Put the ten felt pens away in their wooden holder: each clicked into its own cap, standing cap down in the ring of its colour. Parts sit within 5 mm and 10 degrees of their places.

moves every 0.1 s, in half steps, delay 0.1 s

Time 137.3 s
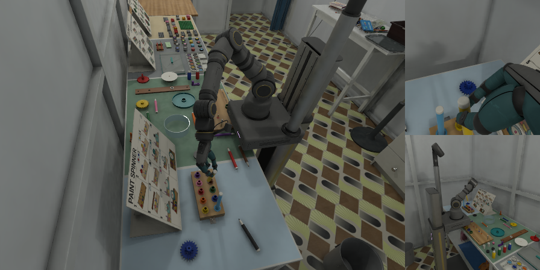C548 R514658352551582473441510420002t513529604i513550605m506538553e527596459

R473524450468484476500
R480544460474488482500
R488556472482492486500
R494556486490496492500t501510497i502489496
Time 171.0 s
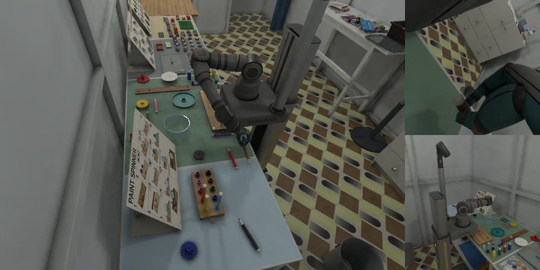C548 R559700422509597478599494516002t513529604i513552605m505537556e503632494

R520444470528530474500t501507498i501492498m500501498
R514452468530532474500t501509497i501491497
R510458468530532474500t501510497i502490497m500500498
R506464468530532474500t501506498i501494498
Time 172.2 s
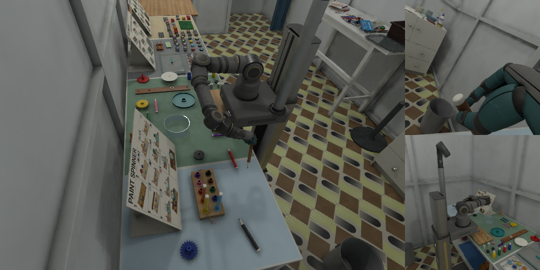C548 R561681405549586511579461453002t513529604i513551606m505537555e503634485

R468478462530532476500
R462478460530532476500
R458480461528532474500
R454480461528532474500
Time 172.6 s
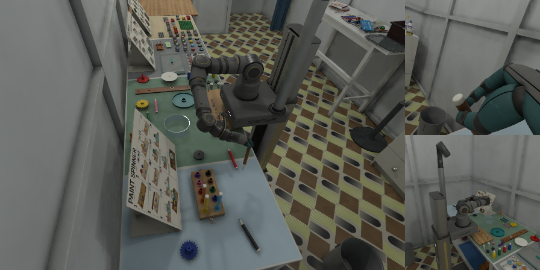C548 R556677399563576515563461433002t513529604i513551606m505537555e504635484

R452482461528532474500
R448482461530532476500
R444482459530532476500
R438484459528532476500
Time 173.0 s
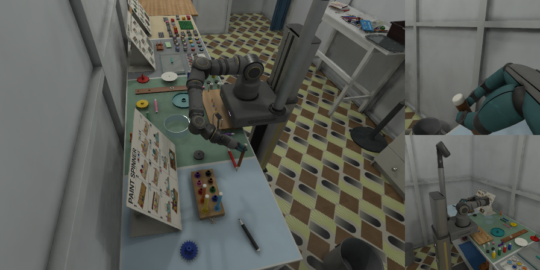C548 R548673392577563514543466416002t513529604i513551606m505537555e504637482

R434484459528532474500
R430486459528530474500
R425486457530530474500e506516476
R421488455530532476500
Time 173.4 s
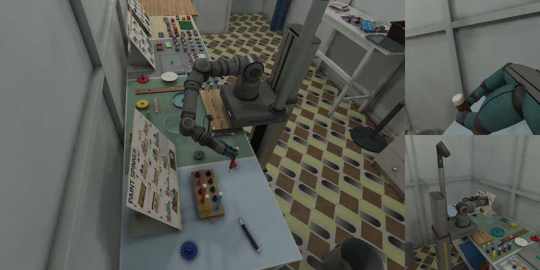C548 R537670384587549509523476406002t513529604i513551606m505537555e504638479

R419490455530532476500t501506499i500493498
R417494457528532478500t501507498i501492497m500500499
R422498461526528478500t501509498i501491497
R434504467520524482500t501510497i501490496m500500498
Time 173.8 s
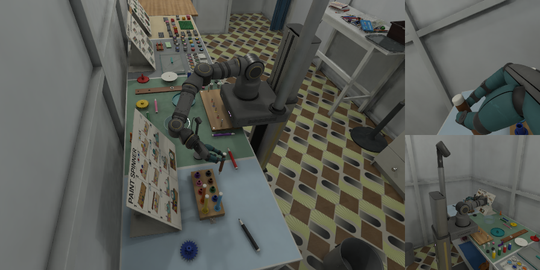C548 R524668376594535500503491400002t513529604i513551605m505537555e506640474

R450512477514518486500t502511496i502489496
R468514486508512492500t502512496
Rt501510497i501491497
Rt500506498i500494498
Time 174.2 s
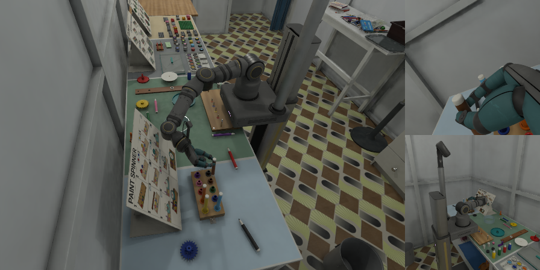C548 R516670372596528493493500400002t513529604i513550605m505537553e508642469

Rt500505499i500496499m500500501
hold
Rm500500502
R500500502
R500508502498500504500
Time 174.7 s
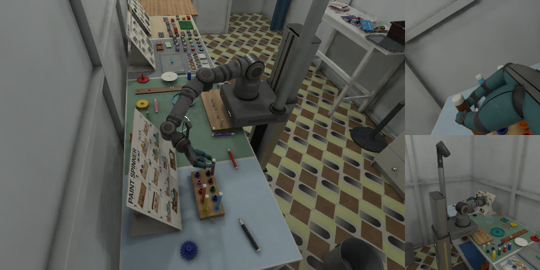C548 R515670372596528492492500400002t513529605i513551605m505537555e508643469

R500516504496500506500
R500526504496500506500
R500528504
R500522502
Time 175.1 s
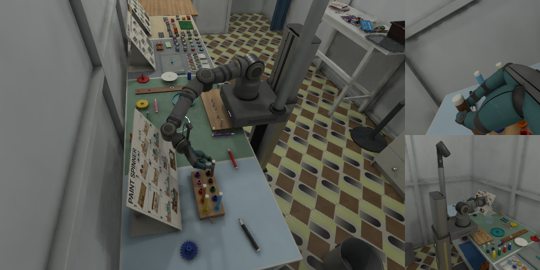C548 R515673372595530492492498400002t513529605i513551605m505537555e508644469

hold
hold
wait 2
R498508504t501508497i502491497
R498516504498500502500t501513495i502486495m500500499
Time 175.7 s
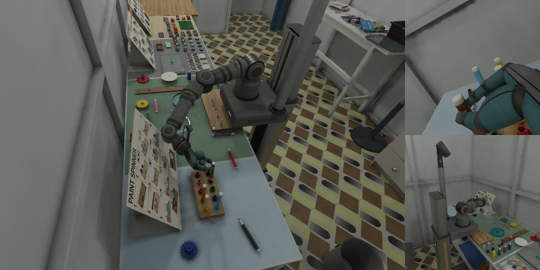C548 R516676372595530492492498400002t513529605i513551605m505537555e509645468

R498522504
R500520502i502486495m500500498
R500518502
R500516502t501513496
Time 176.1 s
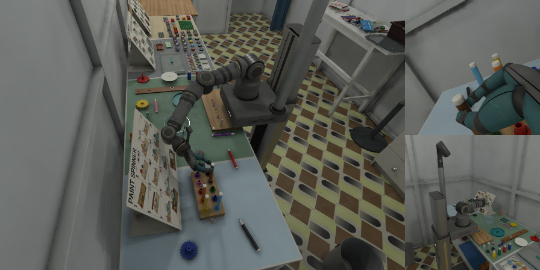C548 R515679372595531492492497400001t513530604i513551605m505537554e509647468

R500512502
R500512502
R500514502t501516494i503484494m500501500
R500516502t500519492i503481492
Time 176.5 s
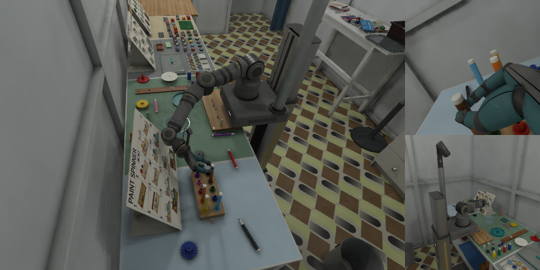C548 R515681372595531491492497400001t514530604i513550605m506537553e509648468

R502516502t500522491i504479490
R502514502t498524489i501476488
Rt497527487i498473485
Rt498527486i503472484
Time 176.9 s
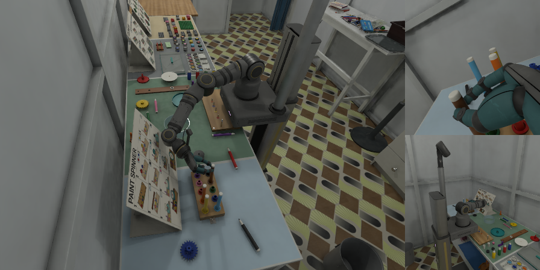C548 R515682372595531491492497400001t517530604i516550605m506538553e510649467

R500502500
R500494500
R500484502
R500478502
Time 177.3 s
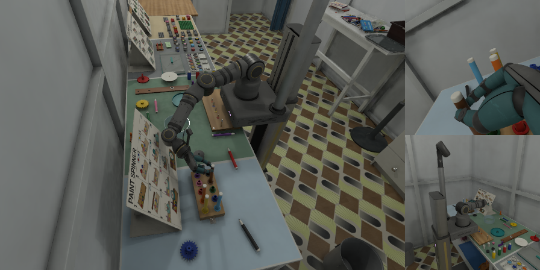C548 R515681372595531491492497400001t515531604i514550605m506538553e510648467

R500480502
Rt501521491i504478490m500500499
Rt500513495i502485494
Rt500512496i502487495
